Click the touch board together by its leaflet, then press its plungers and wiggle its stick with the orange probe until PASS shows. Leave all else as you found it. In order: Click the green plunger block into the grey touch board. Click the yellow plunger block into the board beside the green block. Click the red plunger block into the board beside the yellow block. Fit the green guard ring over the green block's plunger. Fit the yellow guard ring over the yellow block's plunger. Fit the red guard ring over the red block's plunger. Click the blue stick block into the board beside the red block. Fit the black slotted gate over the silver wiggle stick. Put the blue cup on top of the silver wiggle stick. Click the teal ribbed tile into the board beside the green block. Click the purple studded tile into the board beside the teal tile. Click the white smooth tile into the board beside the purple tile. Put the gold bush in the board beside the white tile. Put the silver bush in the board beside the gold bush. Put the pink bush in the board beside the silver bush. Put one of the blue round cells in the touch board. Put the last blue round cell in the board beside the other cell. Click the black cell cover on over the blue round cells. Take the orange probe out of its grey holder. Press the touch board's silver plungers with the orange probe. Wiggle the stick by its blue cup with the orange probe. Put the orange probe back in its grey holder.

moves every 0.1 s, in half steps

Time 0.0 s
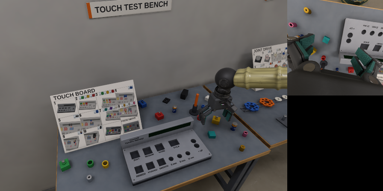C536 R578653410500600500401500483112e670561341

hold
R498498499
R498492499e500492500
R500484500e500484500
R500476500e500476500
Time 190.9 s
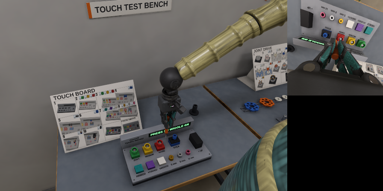C536 R523645400500600500406500467011e624524414

R554496520e558498493
R542504514e539502495
R528508509e526504498
R512506503e510504500
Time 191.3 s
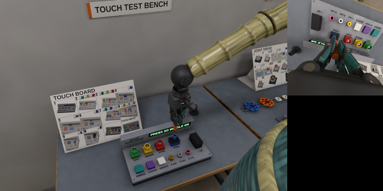C536 R532645403500600500406500467011e634525413

R502504501
hold
hold
R500500500
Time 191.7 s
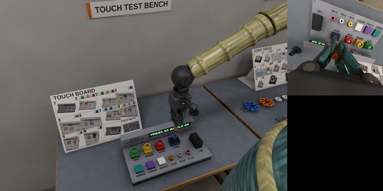C536 R532646403500600500406500467011e634525413

hold
hold
hold
R499504497
R499508497
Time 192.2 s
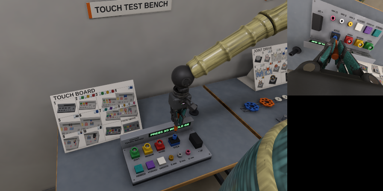C536 R533646403500600500406500467011e634525413

R498514499
R498516499
R492512497
R485506494
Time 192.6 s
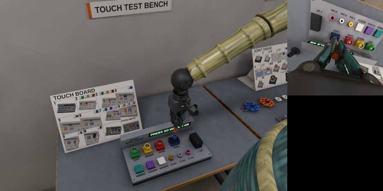C536 R532649403500600500406500467011e632526413

R478504493e475504505
R481504492e482506505
R494500498e499504502
R512498503e518502498
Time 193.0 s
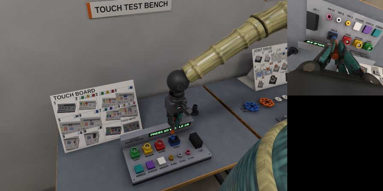C536 R529650402501600500406501467011e628527414

R529496510e534502496
R535500512e541502496
R531504511500500500500e534504496
R522504507
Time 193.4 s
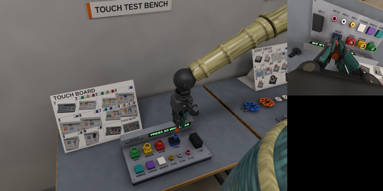C536 R535650404499600500406499467011e636527413

R504502501
R486498495
R471498490
R463500487e459500506
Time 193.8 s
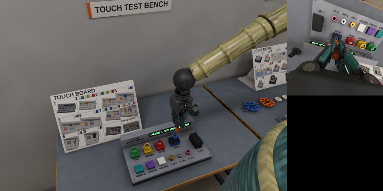C536 R533649403500600500406500467011e634526413

R467504488e467504506
R478504493e478504504
R497500498e499502502
R512498503
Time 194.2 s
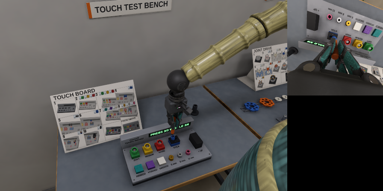C536 R529650402501600500406501467011e629527414

R528498509
R535500512
R531504511
R522504507e523508498
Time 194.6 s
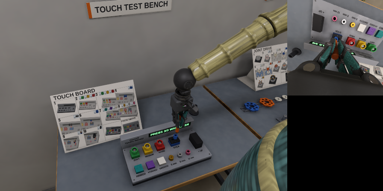C536 R535650404499600500406499467011e636526413

R503502502
R486498495
R471498490
R463500487
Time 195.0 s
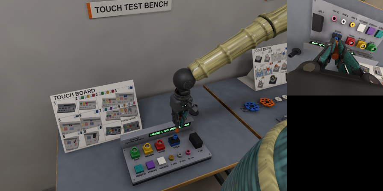C536 R533649403500600500406500467011e634526413

R467502488
R477504492e479508505
R497502498
R514498505
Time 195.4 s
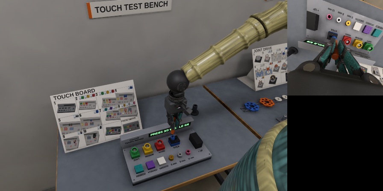C536 R529650402501600500406501467011e629527414

R528498509
R535500512
R533504512
R522504507e524508500
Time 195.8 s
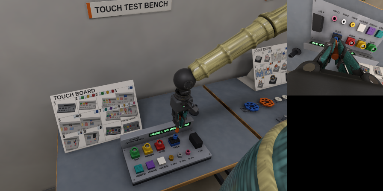C536 R535650404499600500406499467011e636526413

R503502502
R488498497
R478496493
R480494491
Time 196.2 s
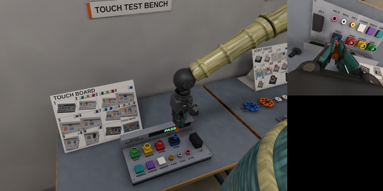C536 R534649404500600500406500467011e635527413

R489490495
R497484498
R500478500
R500478500
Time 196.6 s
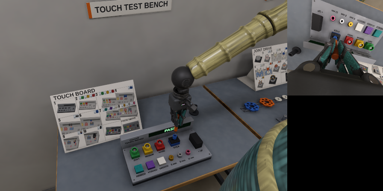C536 R533646403500600500406500467011e634524412

R498486499
hold
hold
hold
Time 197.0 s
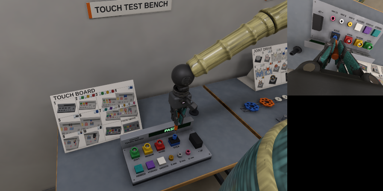C536 R533645403500600500406500467011e634523412

R510482514e524502497
R519466532
R535468555
R546480572e557508490
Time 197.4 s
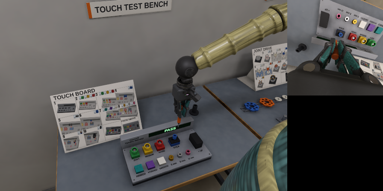C536 R538639412500600500406500467011e641523410

R551490582e561518493
R553496586e553518493
R554500585e548520494
R552502584e543520493
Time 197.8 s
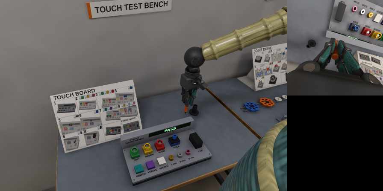C536 R549638430500600500406500467011e654527409

R552504584e538520494
R552506584e534522496
R552508584e527522499
R552512584e524524500
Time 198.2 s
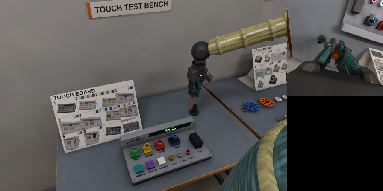C536 R561640449500600500406500467011e662532408

R551518582500500500500e518526502
R548524579e514528505
R541530568e507528507
R532536556e502528508
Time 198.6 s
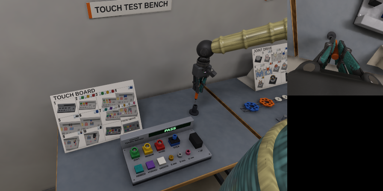C536 R571646465500600499406499467011e665538409

R518540534e496524509
R509542516e494520508
R502538504e492518509
R498534499e496516507
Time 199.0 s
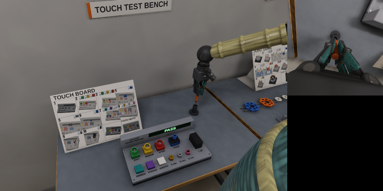C536 R573654468500600500406500467011e664543411

R498536499e492516509
R498538499e492516509
R498534499e493516507
R498532499e493516507
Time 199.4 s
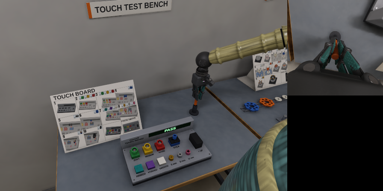C536 R573663468500600500406500467011e662547412

R500526500e497514505
R498522499e497512505
R498518499
R498510499
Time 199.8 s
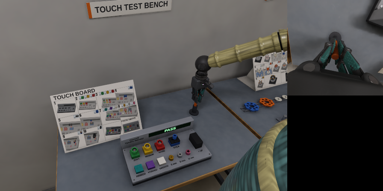C536 R573667468500600500406500467011e661549414

R498504499
hold
hold
R500500500500500500529
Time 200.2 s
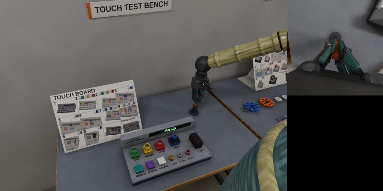C536 R573667468500600500406500467011e661549414

hold
hold
hold
hold
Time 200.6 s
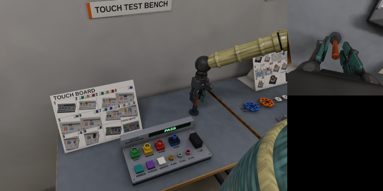C536 R573667468500600500406500467040e661550414

hold
R498488499
R498470499
R498448499e512478489
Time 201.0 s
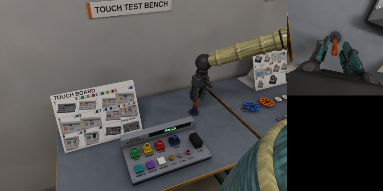C536 R573663468500600500406500467040e662548413

R498432499e515472486
R500420500e516468484
R498418499e514464483
R498426499e510468485
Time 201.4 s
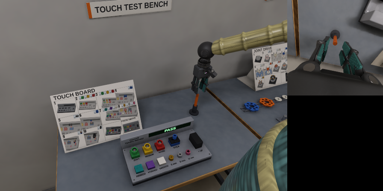C536 R573647468500600500406500467040e665541410

R498442499e508476488
R500462500
R500484500
hold
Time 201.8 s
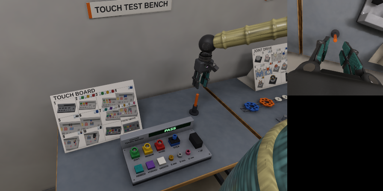C536 R573640468500600500406500467040e666537408

hold
hold
hold
hold
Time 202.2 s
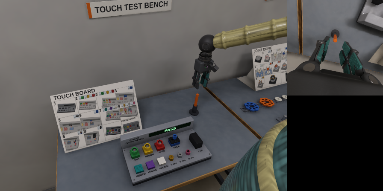C536 R573640468500600500406500467040e666537408

hold
hold
hold
hold
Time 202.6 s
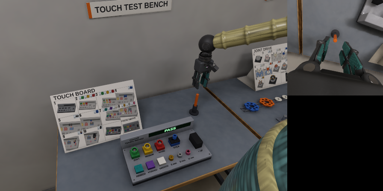C536 R573640468500600500406500467040e666537408

done
